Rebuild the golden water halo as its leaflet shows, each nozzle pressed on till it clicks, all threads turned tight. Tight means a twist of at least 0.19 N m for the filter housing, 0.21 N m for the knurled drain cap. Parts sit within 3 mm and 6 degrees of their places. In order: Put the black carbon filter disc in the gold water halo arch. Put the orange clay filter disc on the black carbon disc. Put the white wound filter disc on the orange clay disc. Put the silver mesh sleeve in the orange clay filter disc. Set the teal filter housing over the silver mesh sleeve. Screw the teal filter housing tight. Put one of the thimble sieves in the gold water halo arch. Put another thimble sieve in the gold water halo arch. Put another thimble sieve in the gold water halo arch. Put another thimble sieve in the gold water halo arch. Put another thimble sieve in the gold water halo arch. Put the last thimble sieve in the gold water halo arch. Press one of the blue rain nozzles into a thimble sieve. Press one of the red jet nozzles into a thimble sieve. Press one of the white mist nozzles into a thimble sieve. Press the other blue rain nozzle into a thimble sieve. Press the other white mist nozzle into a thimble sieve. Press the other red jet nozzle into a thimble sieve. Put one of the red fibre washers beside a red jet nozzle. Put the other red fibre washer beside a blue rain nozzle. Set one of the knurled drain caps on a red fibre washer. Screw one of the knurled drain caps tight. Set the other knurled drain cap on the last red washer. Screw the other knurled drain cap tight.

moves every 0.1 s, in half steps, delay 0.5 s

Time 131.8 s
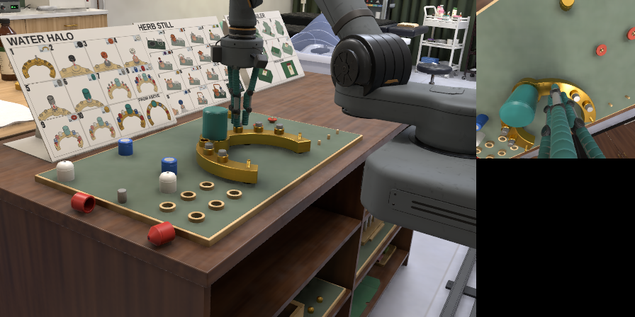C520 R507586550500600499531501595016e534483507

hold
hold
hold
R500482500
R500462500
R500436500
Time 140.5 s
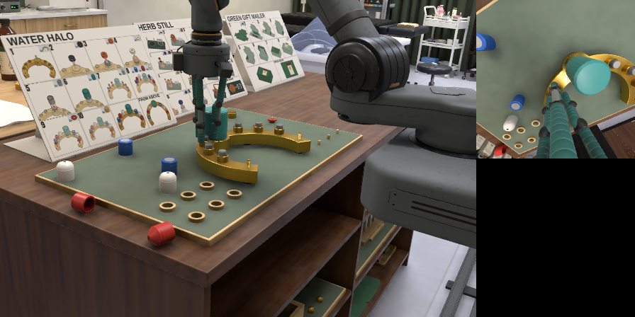C520 R489586520501600499531501595026e524479488

R473476460
R455492438500500500500
R444504426
R444510423
R451514431
R466522452
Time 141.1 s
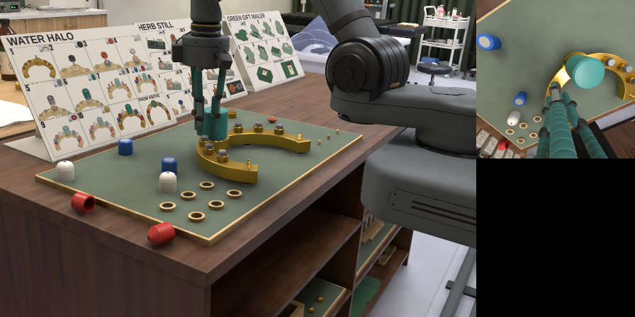C520 R487581519500600499530501595030e525477485

R482528475
R495524491
R499514499
R500506500
hold
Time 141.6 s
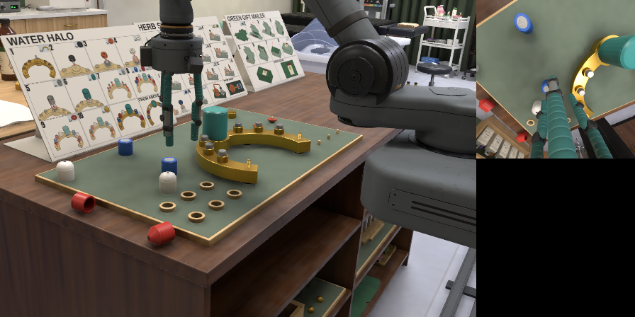C520 R474582500501600499531501595057e518479474

hold
R501512501
R501524501
R500530500
R499530501
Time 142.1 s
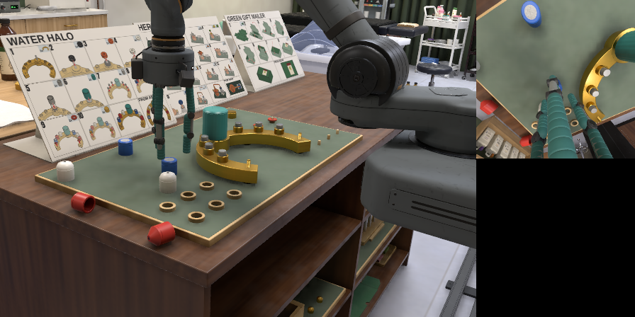C520 R472587497501600499531501595057e515481473

R500526500
R500520500
R500510500
hold
hold
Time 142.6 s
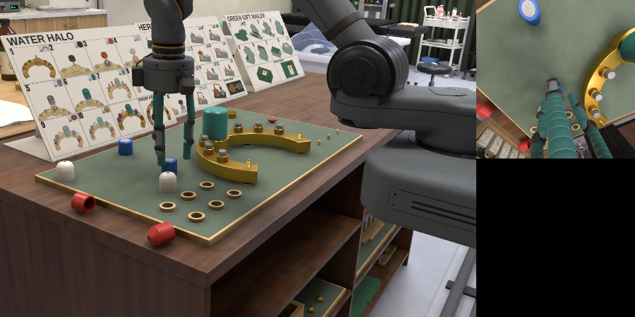C520 R472591497501600499530501595057e513482474

R500500500500500500468
hold
hold
hold
hold
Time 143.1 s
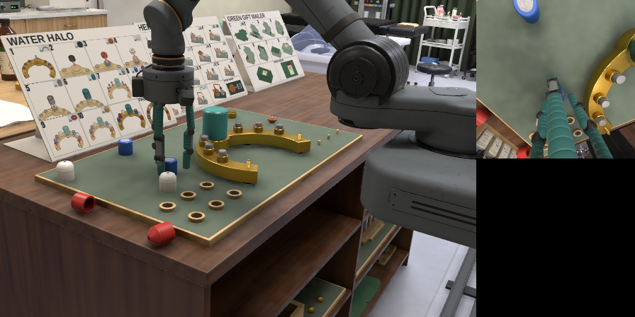C520 R472595497501600499531501595057e511484475

hold
hold
hold
R500502500500500500493
R500502500500500500504
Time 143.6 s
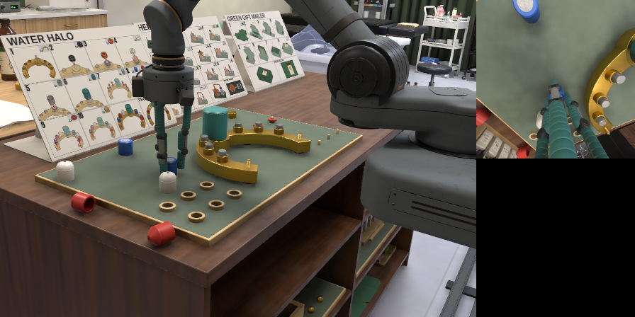C520 R472596497501600499531501595033e511484475

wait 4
R500484500
R503466500
R517450500503496503500
R535444500504494507500
R561450498507490510500
R581458498508488512500
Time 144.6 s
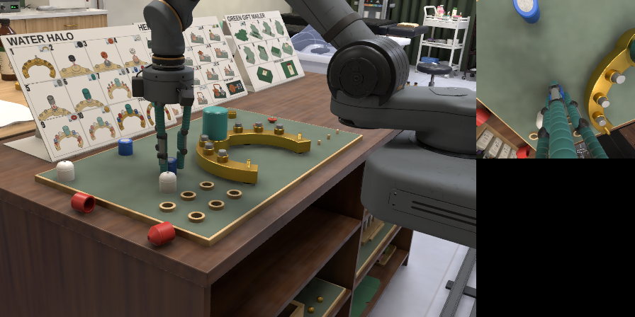C520 R472595497501600499531501595031e511484475

R588462497510486513500
R588466497510486513500e591460450
R576478497510488510500e575474457
R558494497507490507500e553484475
R531512501503494503500
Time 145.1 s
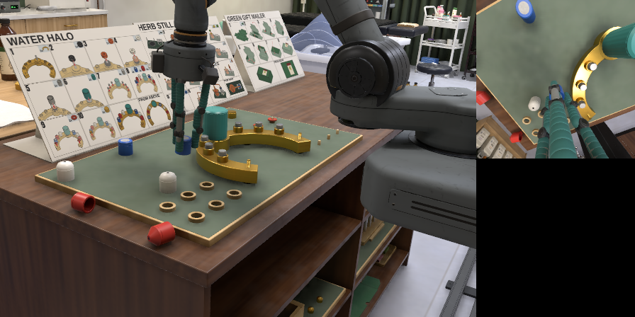C520 R482582497493600503525499597031e523474470

R510522502
R500520500
R499512499
R500506500
hold
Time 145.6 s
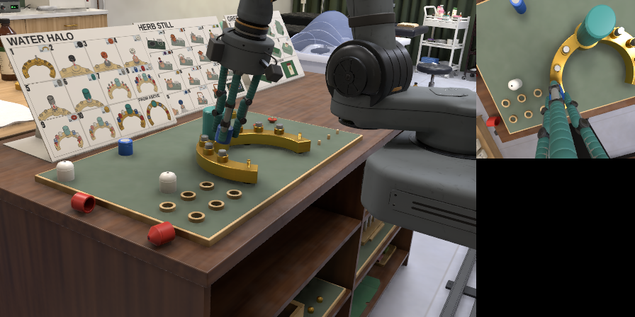C520 R501576496480597510514493599031e546464459

hold
hold
R500506500
R499512501
R499514501
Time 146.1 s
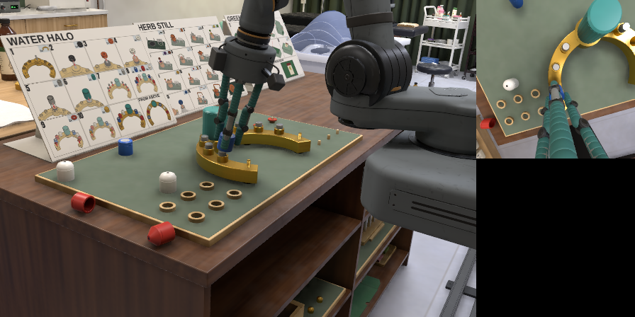C520 R502580497481598510514493599031e544464461

R500514500
R500510500
R497506500
R496502501
R494500503
R494502503
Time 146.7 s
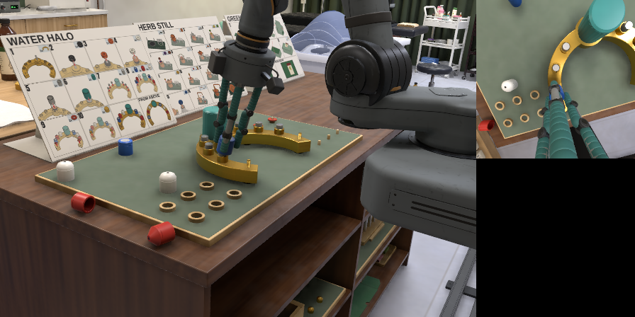C520 R501582497481598510514493599031e543465463

R494502503
R494502503496500493500
R493504504491500484500
R493506504488500478500
R493506504488500478500
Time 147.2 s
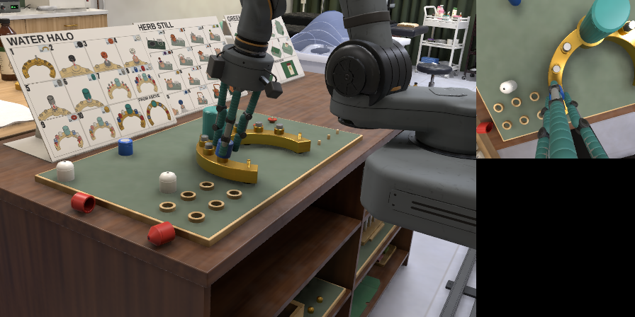C520 R501584497481598510514493599031e541465464

R496504504493500487500
hold
hold
R499508501500500500500
R499512501499500496500
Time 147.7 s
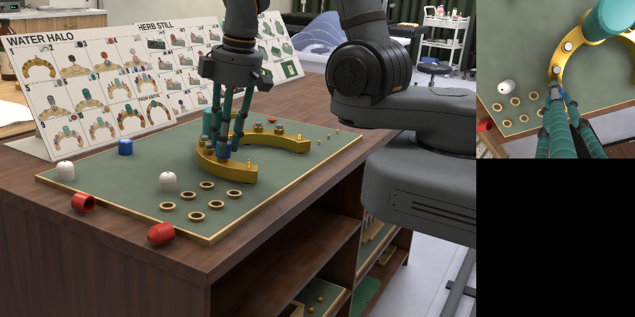C520 R500584497490599504514497599031e536468468

R499516501
R499516501
R500520500
R499522501
hold
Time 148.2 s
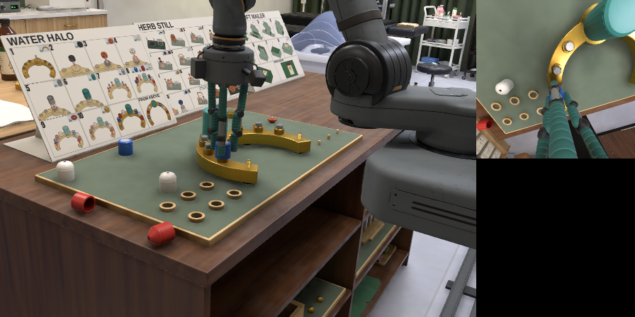C520 R500585498498600500513501599031e532470471

R499510501
R499506501
R499502501
R499500501
R499496501
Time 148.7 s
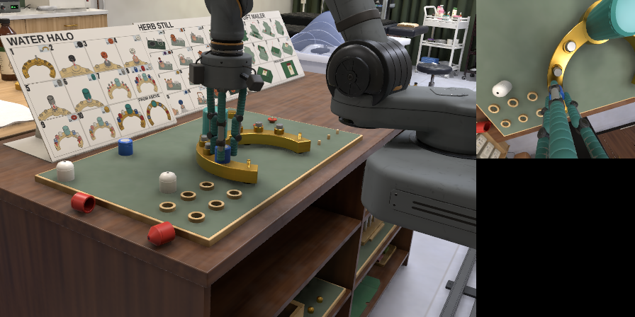C520 R500587498500600499513501599031e531471472

hold
hold
R500496500500500500511
hold
hold
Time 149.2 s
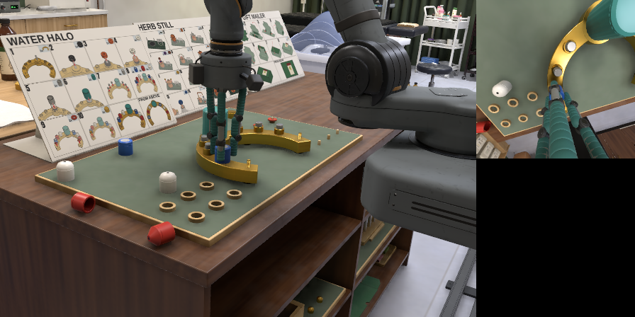C520 R500587498500600499513501599031e531471472

hold
R500498500
R500484500
R501468499500500500522
R500452497
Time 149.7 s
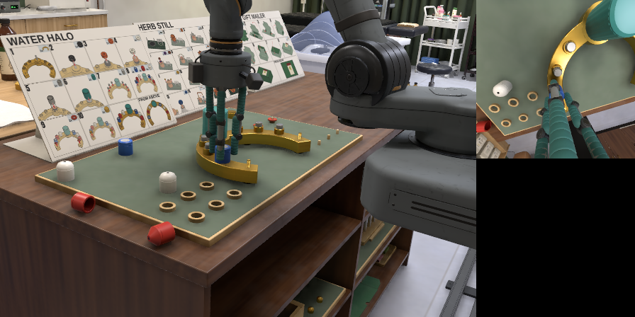C520 R499587498500600499513501599039e531471472

R496448490500504500500
R484474457500514500500
R471504423499522499500
R465520404499526499500
R465522404500528500500
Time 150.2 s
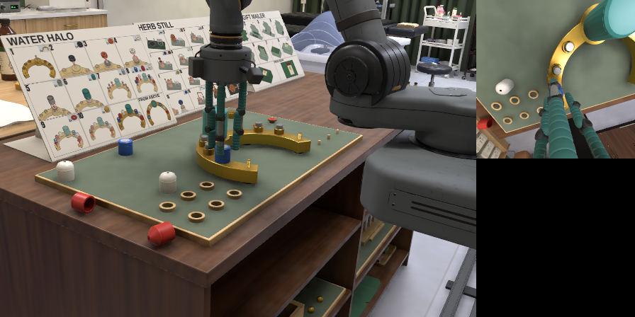C520 R499583498500600499514501599043e533469470

R466522406500528500500
R465520404499528501500
R463520403499528501500
R463520403499528501500
R466522403500528500500
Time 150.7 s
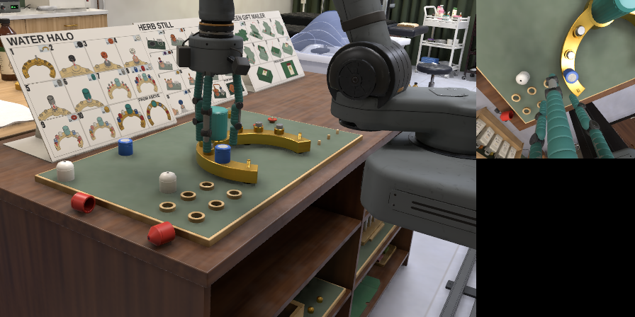C520 R495578486501600499525501597064e533468460

R466522406500528500500
R466520408499526501500
R468518417499524501500
R475514436500518503500
R483510453500514503500
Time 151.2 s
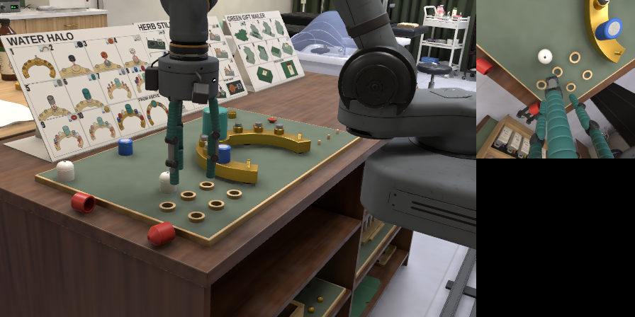C520 R484584457501600499553501585064e526470445

R491504473499508501500
R493502487499504501500
hold
hold
hold
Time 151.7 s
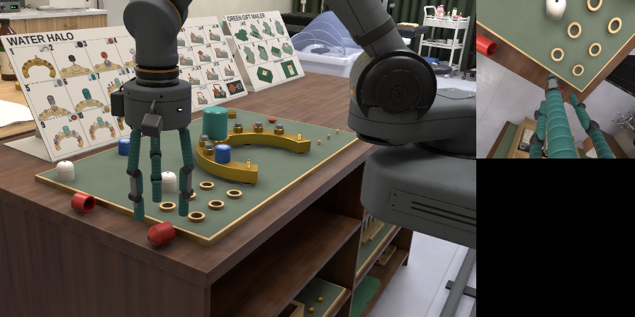C520 R476590434501600499571500571064e519475432

R503512500500498500500
R504526502500496500500
R501532501500496500500
R500532500
R500528500
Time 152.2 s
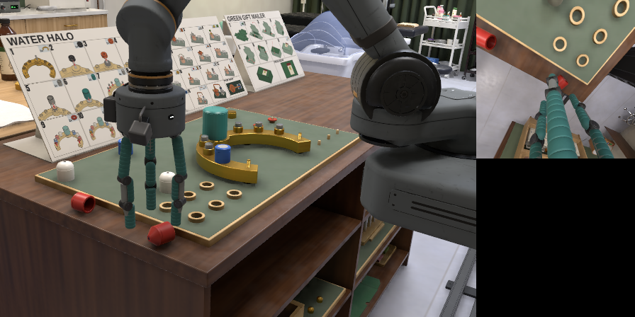C520 R475591430500600499574500567064e518476429

R500520500
R500510500
hold
hold
R500500500500500500472
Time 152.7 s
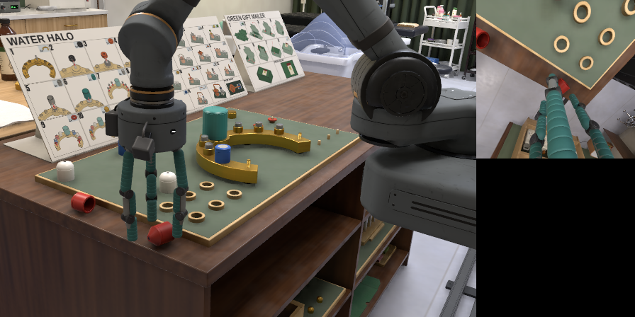C520 R475597430501600499572500569064e514479430

hold
R500502500
hold
hold
hold
